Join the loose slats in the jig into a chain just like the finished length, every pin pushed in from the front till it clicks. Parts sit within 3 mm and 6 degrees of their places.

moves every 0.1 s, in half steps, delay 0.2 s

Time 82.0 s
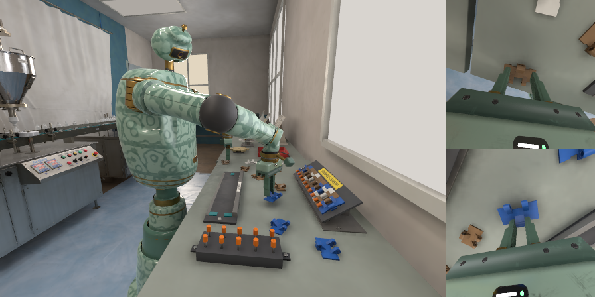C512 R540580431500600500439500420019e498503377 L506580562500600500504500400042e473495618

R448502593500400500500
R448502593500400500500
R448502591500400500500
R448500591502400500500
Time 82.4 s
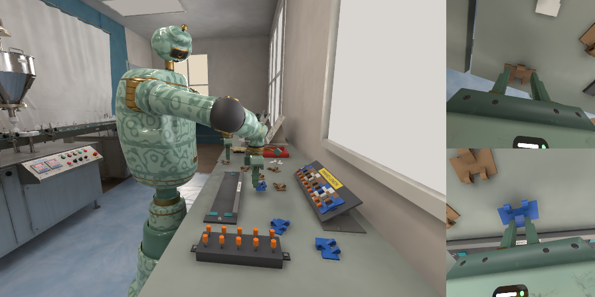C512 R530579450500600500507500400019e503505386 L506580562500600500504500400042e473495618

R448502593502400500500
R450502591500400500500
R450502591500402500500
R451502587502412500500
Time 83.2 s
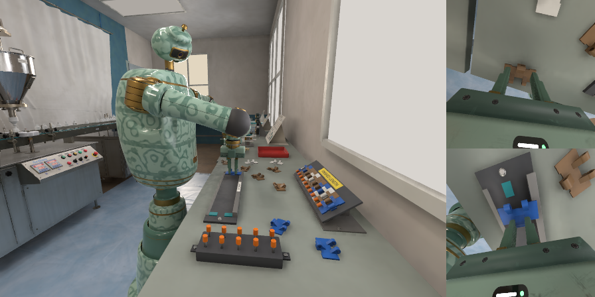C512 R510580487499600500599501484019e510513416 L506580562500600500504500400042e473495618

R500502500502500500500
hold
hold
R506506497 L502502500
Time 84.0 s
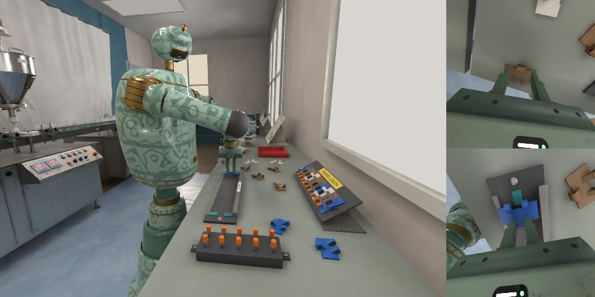C512 R508581491499600500599501487019e510514419 L507580562500600500504500400042e473495618

R502516500500500500500 L500522500
R503514504 L500516500
R501512504 L500512500
R501506504 L500508500
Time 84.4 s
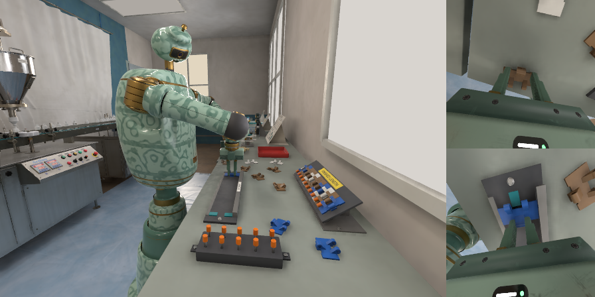C512 R509583490499600501599501487019e509516419 L507584562500600500504500400042e475496617

R500504502500500500517 L500506500500500500469
L500504500
hold
R500502500
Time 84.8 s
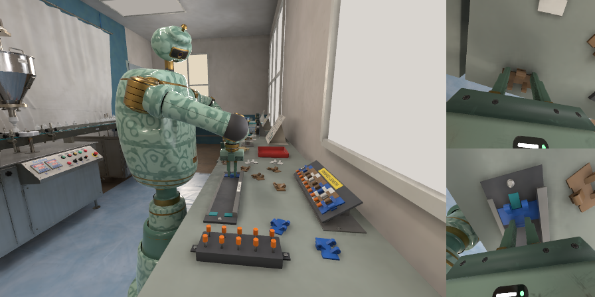C512 R509585491499600501599501486020e509517420 L507586562500600500504500400037e476496617

R499498496500502500506 L500498498
R503482483500508500500 L500478488500504500500
R510466462500518500500 L501458469500514500500
R519468426500538500500 L501464433500538500500
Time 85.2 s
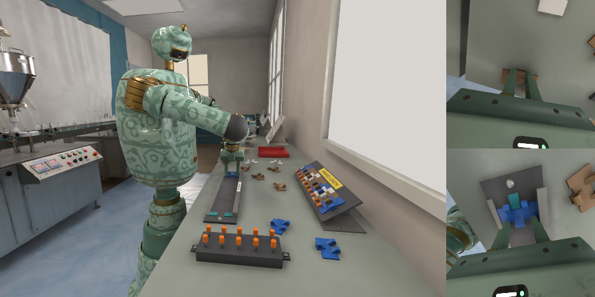C512 R510585491499600501599501486042e509517420 L507586562500600500504500400018e476496617

R524480397500554500500 L500482401500562500500
R530488380498562500500 L502494382500576500500e625516434
R529488378498564502500 L501498380500580500500
R528488380498564502500 L502500384500580500500
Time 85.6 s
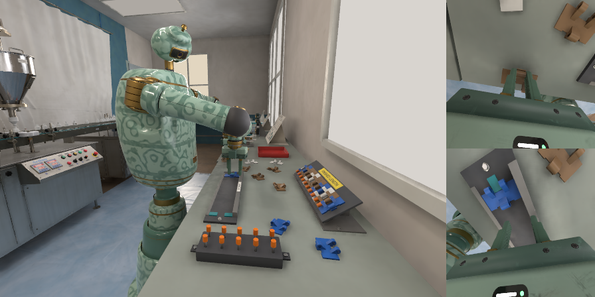C512 R513578477500600501592501462042e509511406 L507579550500600500479500402018e486497613

R528486380498564500500 L500500383498580500500
R530488380498564500500 L500500383498578500500
R530488380498564500500 L501500380498578500500
R528488382498562500500 L502500382498578500500
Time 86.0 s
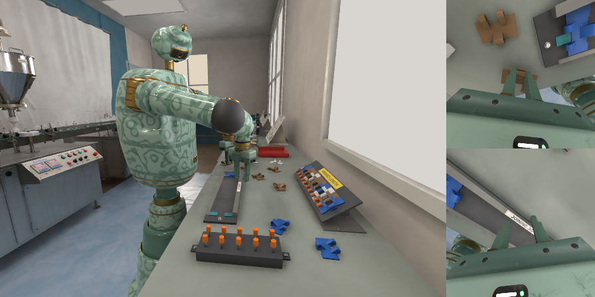C512 R519575452500600501566501424042e502505384 L507578525500600501428501430018e511501593

R525488391498558500500 L502498382498578500500
R520492412498540500500 L500498385498574500500
R514494437498522500500 L501500389498566498500
R507498468 L500500413498542498500
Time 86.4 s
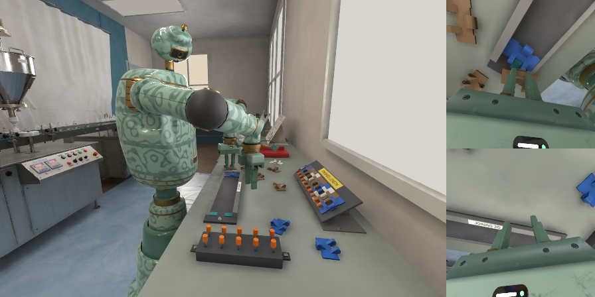C512 R525572428500600500526501403042e490500367 L508578500500600501402500480018e525503567

R503500491 L500500439498518500500
L501500469
L500502490
hold
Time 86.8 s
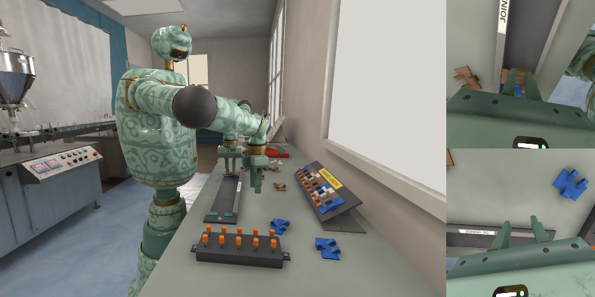C512 R527571419500600500516500401042e485499363 L508578481500600500401500514018e528504548

hold
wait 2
L498504502502500498500
L496510503504500497500
L496516503
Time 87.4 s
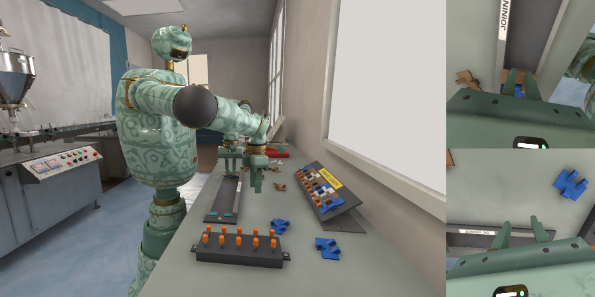C512 R527571419500600500516500401042e485499363 L508578480500600500401500513018e528505547

L500518502
L504516499
L506512501
L503512508
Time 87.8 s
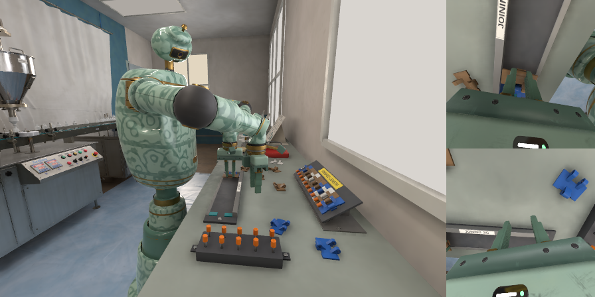C512 R527571419500600500516500401042e485499363 L508580481501600501401501514018e528506546

L504514515
L503514516
L502510510
L501508504
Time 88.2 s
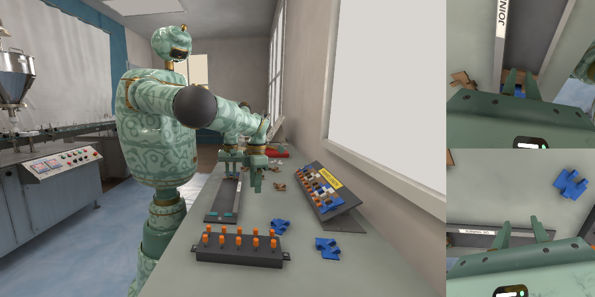C512 R527571419500600500516500401042e485499363 L509583482501600501401501514018e528508547

L502504502500500500517
hold
hold
L498502500
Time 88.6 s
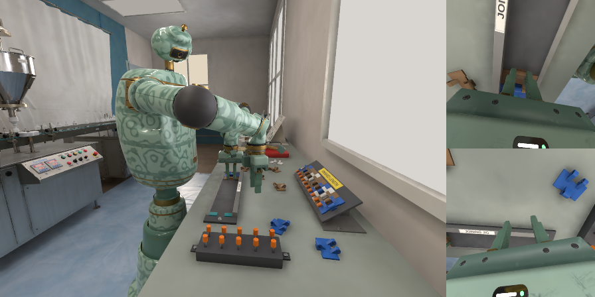C512 R527571419500600500516500401042e485499363 L509584483501600501401501514033e527508549

L500500502500500500506
L510488515500502500500
R501502504 L527476530500504500500
R503504530 L553482554500510500500
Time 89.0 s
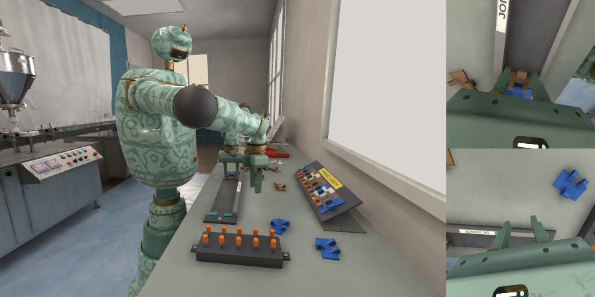C512 R527571419500600500516500401042e485499363 L509584483501600501401501514041e527508549

R505508560500498500500 L581492576500516498500
R513514593500494500500 L589500591500518500500
R514516611500492500500 L587502591500518500500
R513514619502492500500 L585502588500518500500
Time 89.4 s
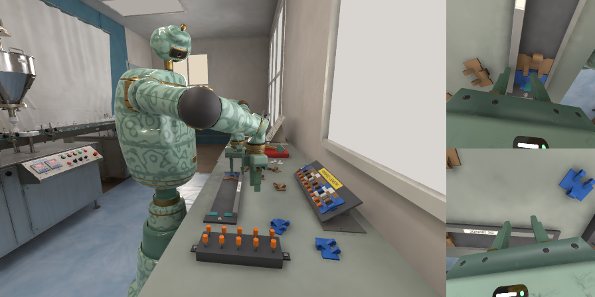C512 R527572425500600500517500401042e489499367 L519580493501600501402500521041e526504562

R513514621502492500500 L585502588500520498500
R514516625502490500500 L585502588502520498500
R514516625500490498500 L585502588502518500500
R514516623500492498500 L585502586500518500500
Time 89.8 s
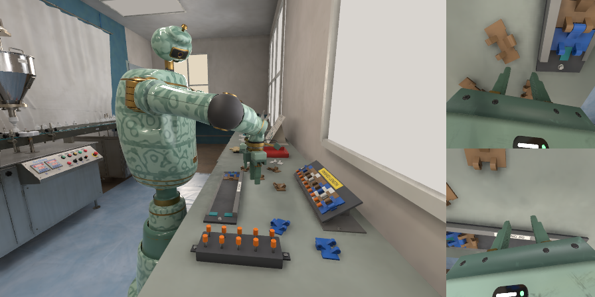C512 R531575449499600500522500403042e503503385 L537580512500600500406500534041e520503578

R513516621502492500500 L585502588500520500500
R513518619502490500500 L585502588500520500500
R512518612502492498500 L585502586500520500500
R509522584502494498500 L582502584500518498500
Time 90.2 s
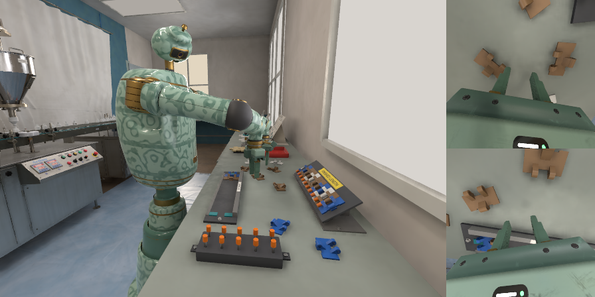C512 R534578475499600499529500404042e511507409 L555580530500600500411500546041e516503586

R507524554 L575502577500516498500
R504516524 L558502560500512498500
R501508506 L540502538
L521502519
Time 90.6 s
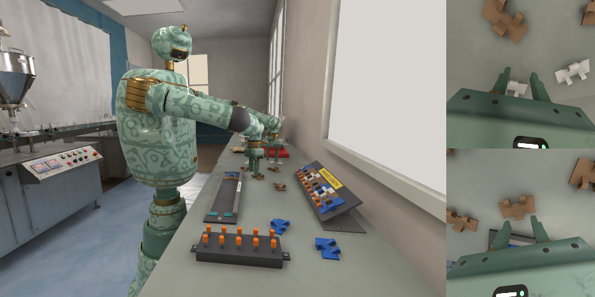C512 R536582493500600500533500406042e511511428 L573580548500600499418500557041e515504586

hold
hold
hold
hold
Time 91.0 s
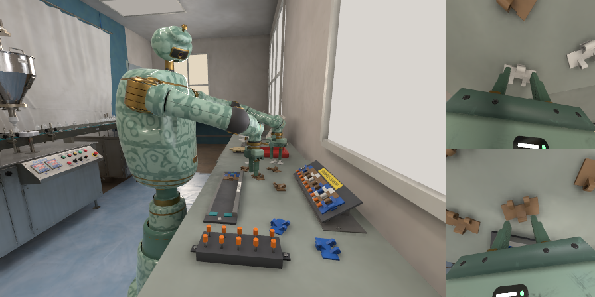C512 R536583494500600500533500406042e511512428 L578580554500600499420501559041e516505585

hold
R504504497
R507506495
R505514495
R502520498
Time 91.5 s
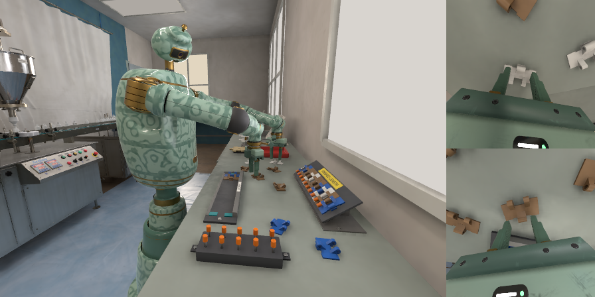C512 R537583493500600500533500406042e511512428 L578580554500600499420501559041e516505585

R500518500
R500512500498500500469
hold
hold
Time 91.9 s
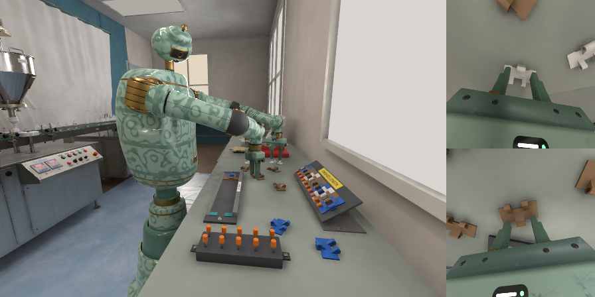C512 R538586493500600500533500406042e510514429 L578580554501600499420501559041e516505585

hold
R498498498
R491476495502492500500
R482456487502476500504
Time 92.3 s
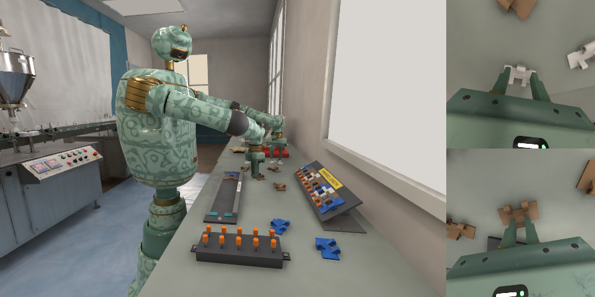C512 R538587493500600499533499406019e510514429 L578580554501600499420501559041e516505585

R457460468500450500500
R433478450498424500500e503484431
R420492440498412500500
R417498436498410500500
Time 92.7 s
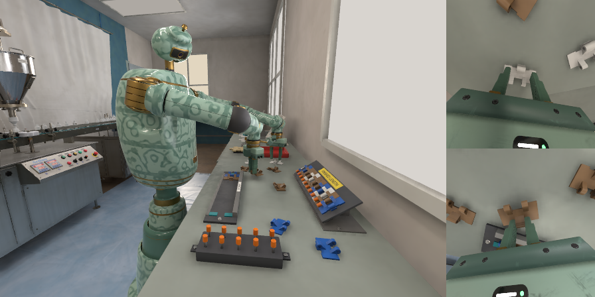C512 R533580490500600500550500413019e511510423 L578580554500600499420501559041e516505585

R417500438498410500500
R420502442498416502500
R434502452498442502500
R448502464500472502500
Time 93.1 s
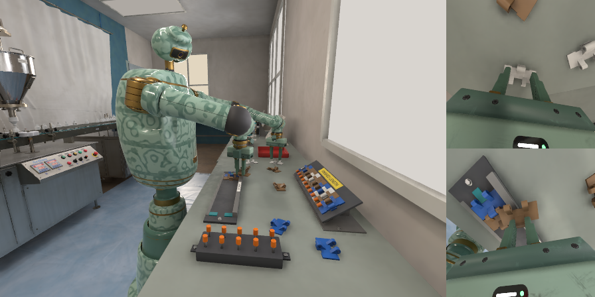C512 R517578477501600500592499460019e509510407 L578580554500600499420501559041e516505585

R470502478
hold
hold
hold
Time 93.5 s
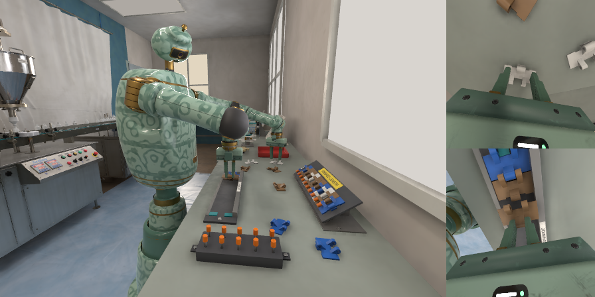C512 R506578470500600501599500486019e507511398 L578580554500600499420501559041e516505585

R500516502
R500528502
R502526500 L498510498
R504514501 L498518498
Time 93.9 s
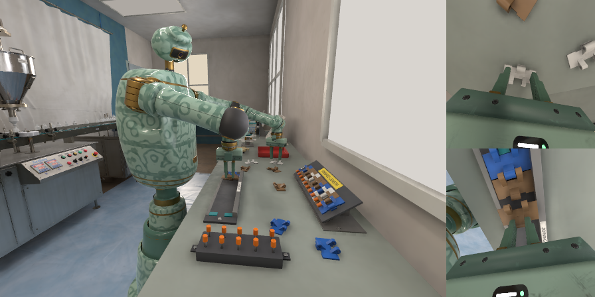C512 R506579470500600500599500486019e507512399 L578580554501600499420501559041e516505585

R505512507 L500522500
R504514515 L500520500
R504514514500500500500 L500516500
R504510510 L500512500
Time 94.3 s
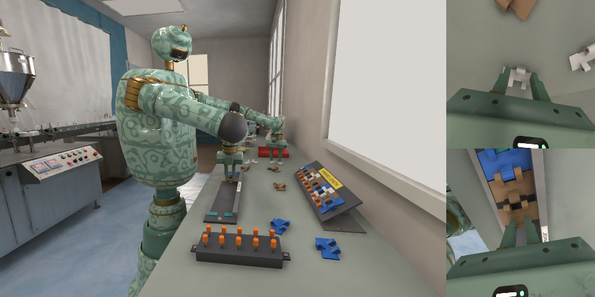C512 R506583470499600500599501486019e506515400 L578583553500600500420501559041e516506584

L500508500
R502504502500500498517 L500506500500502500469
hold
hold
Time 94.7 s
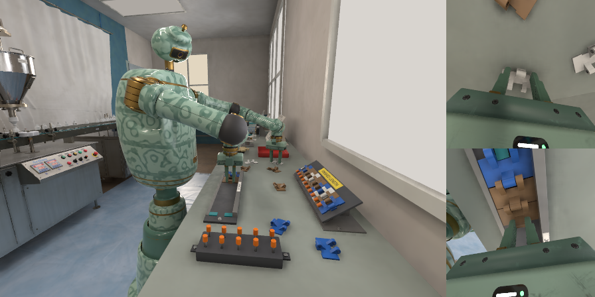C512 R507585473499600500599501486019e506516402 L578585553500600500420501559041e516508583

hold
R499498496502502500506 L498498498
R506484485500508500500 L490478489500498500500
R513468468500516500500 L478460473502496500504
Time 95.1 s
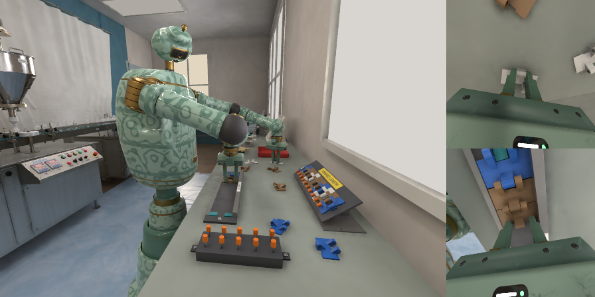C512 R507585473500600500599500486036e506516402 L578585554500600500420501560018e516508583

R529470439500536500500 L455466444502492500500
R544478410500554500500 L432482416500488500500e501480506
R548486397500564500500 L421494399500484502500
R548488395498566500500 L419498395498482502500
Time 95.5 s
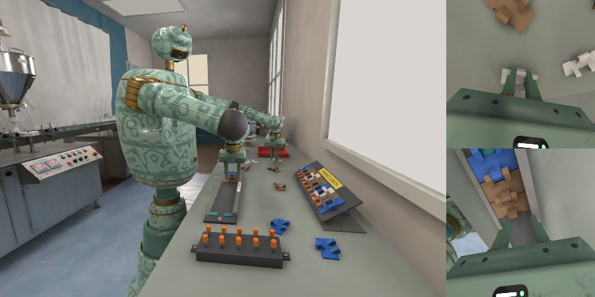C512 R510580466500600501596501473042e505511395 L574579548501600500418501557018e516504586

R548490395498566500500 L417500398498482502500
R550490397498564500500 L417500398500482502500
R550490395500564500500 L417500398500482500500
R550490395500564500500 L419500397500482500500
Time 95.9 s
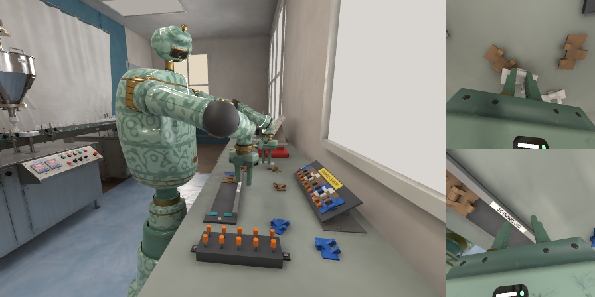C512 R520577444500600500573501432042e497506378 L557578526501600500412501547018e517503583

R548488395498566500500 L419500397498482500500
R548488395498564500500 L419500397498482502500
R546490397498562500500 L417500398500482502500
R544490406500556500500 L419498397500482500500
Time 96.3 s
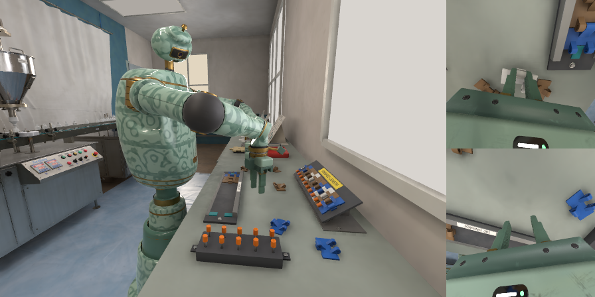C512 R531574422499600501534501406042e488502366 L540578505501600500406501535018e523503572

R535492426500538498500 L419498397500482500500
R524496450498520498500 L419498399498482500500
R512498474 L420500401498484500500
L425500409498486500500
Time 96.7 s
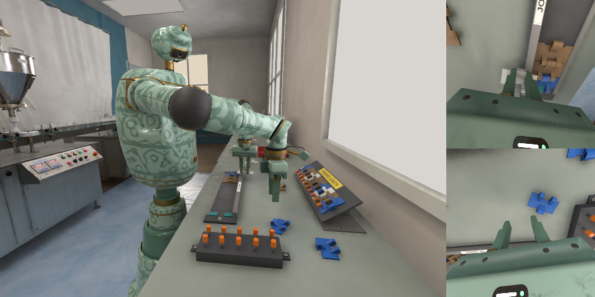C512 R539571403500600501495501400042e483499362 L523578483500600501403500523018e528503552

R500502500500500500500 L440500429
R498502500 L460498450
L480500475
hold
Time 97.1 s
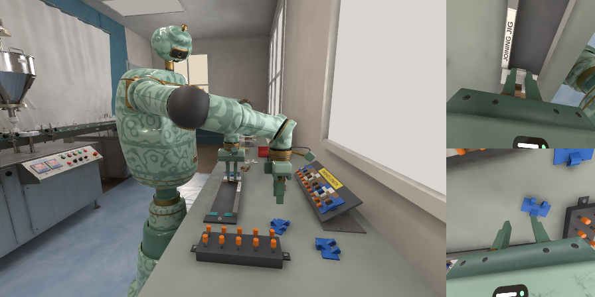C512 R541571399500600500492500400042e483499361 L508577465501600500401501513018e528504531

hold
hold
L500516502
L500528502502500500500
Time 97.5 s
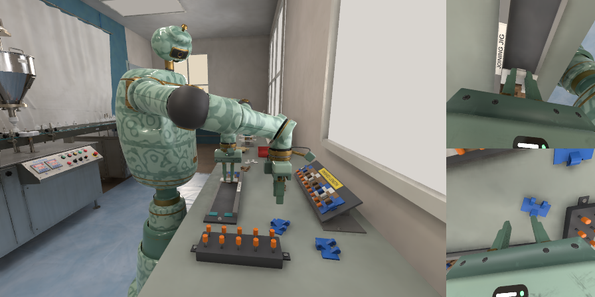C512 R541571399500600500492500400042e483499361 L505577462500600500401500513018e527504528

L502524502
L504514501
L505512507
L503514516
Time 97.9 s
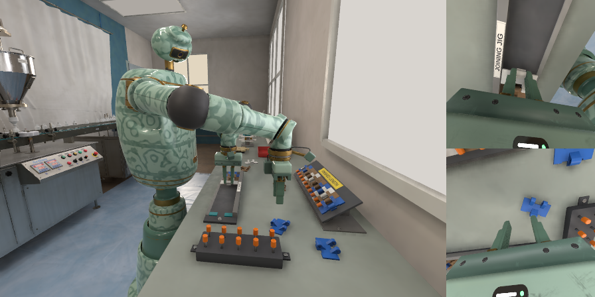C512 R541571399500600500492500400042e483499361 L506581462500600501401500513018e527506527

L503514516
L502512510
hold
L500504502500500500517
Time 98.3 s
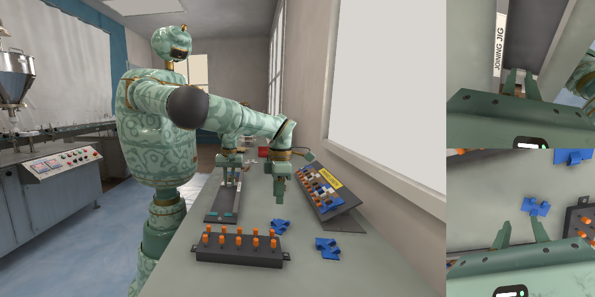C512 R541571399500600500492500400042e483499361 L506583464500600500401500513018e527508529

hold
hold
hold
R501502506 L500498502500502500506
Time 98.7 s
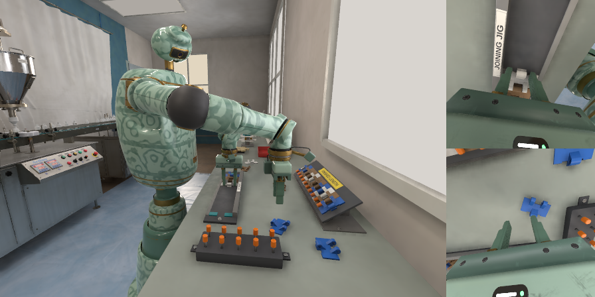C512 R541571399500600500492500400042e483499361 L506584465500600501401500514035e527508530

R511506531 L505486517500514500500
R522510559500498500500 L513476541500530500500
R533514592 L521480572500554500500
R540516613500498500500 L529492595500574500500
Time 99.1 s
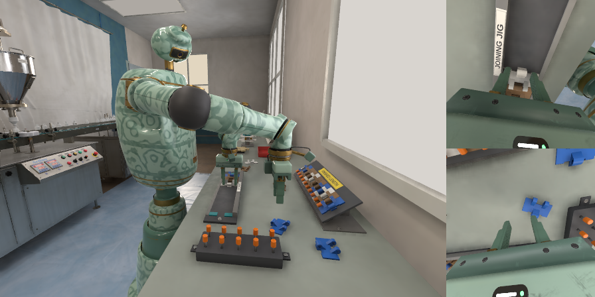C512 R542571401500600500492500400042e484499363 L507583466500600501402500517041e527507531

R544518623 L531498606500584500500
R544518623500498498500e566510595 L531500606500586502500
R544518623502498498500e559510602 L531502606500588500500
R543518621 L531502608500588500500
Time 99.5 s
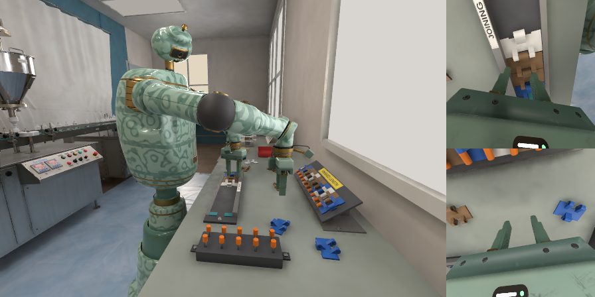C512 R550575423499600500493500400042e498503377 L512580483500600500421500561041e528505551

R543518621500498500500 L531502608502586500500
R541520615500496500500 L531500606502586500500
R530522588 L531500604500586500500
R521520557 L528500599500580500500
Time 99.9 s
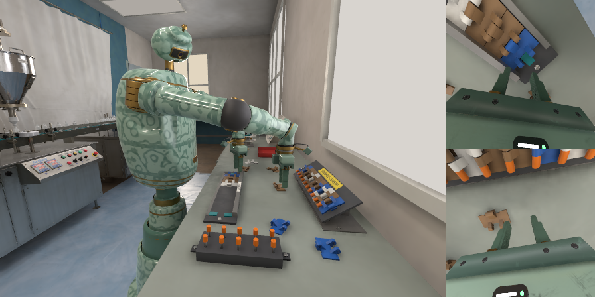C512 R560578448499600500495500400042e509506401 L519579506500600500472500596041e521505575

R511512529 L521502580502558500500
L515502556502534500500
L511502531
L504502510500504500500
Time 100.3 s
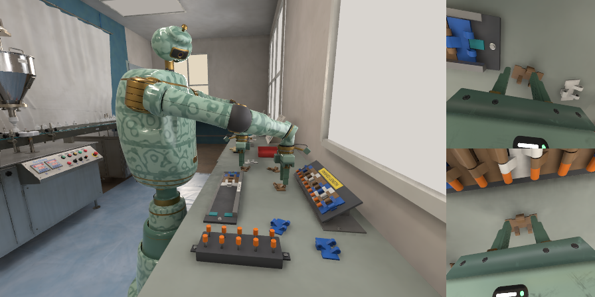C512 R565582462499600500496500400042e511509417 L525579526500600500525500597041e510502593

R500502498
hold
hold
hold
R498508500500502498500
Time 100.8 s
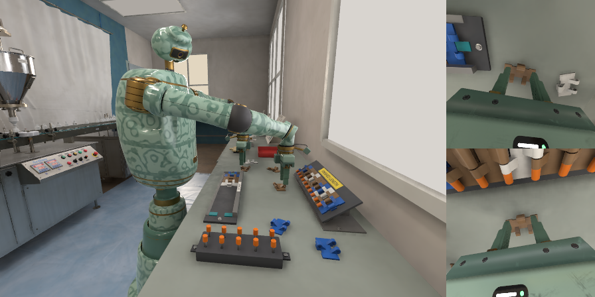C512 R565582462500600500496500400042e511509417 L526579530500600500531500595041e508502596

R496514499
R496520499500502500500
R498522498
R500518500
R500512500500500500469
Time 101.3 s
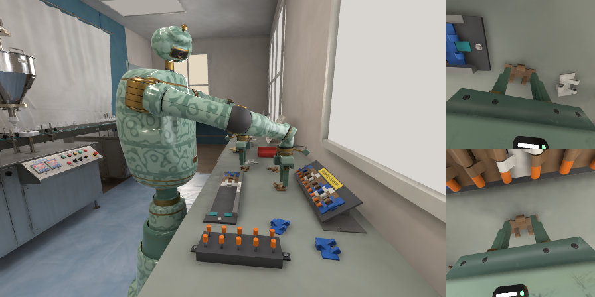C512 R564584462500600500495500400042e511510417 L526579530500600500531500595041e508502596

hold
hold
hold
R498496500
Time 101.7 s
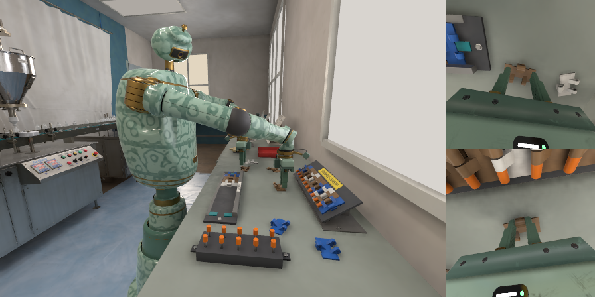C512 R564586462500600500495500400018e511512418 L526579530500600500531500595041e508502596

R494472499500506500500
R485450496500518500504e507460467
R454450489500546500500
R418468483500572502500
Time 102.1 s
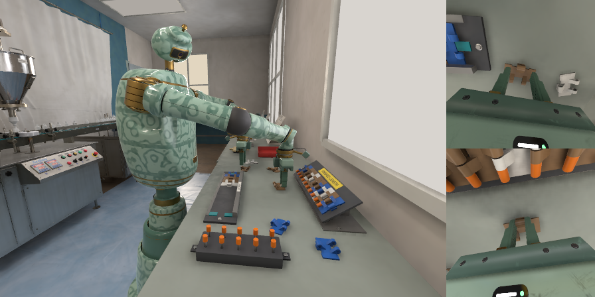C512 R564584462500600500493500400019e511511417 L526579530500600500531500595041e508502596

R397486476500586502500
R391496475500588502500
R389502475501588504500
R391502475501590504500e484464448
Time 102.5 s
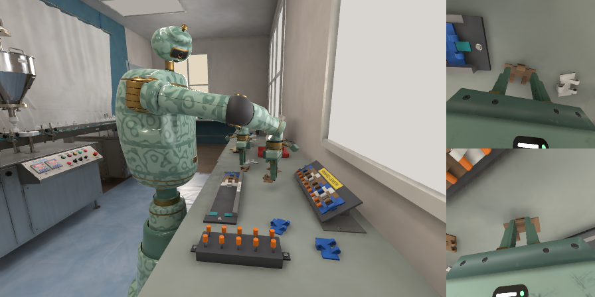C512 R550577459501600500451500413019e510502402 L526579530500600500531500595041e508502596

R391502475501590504500e485464456
R391502475500588502500
R391504475501586504500
R395506476501580504500 L500500500
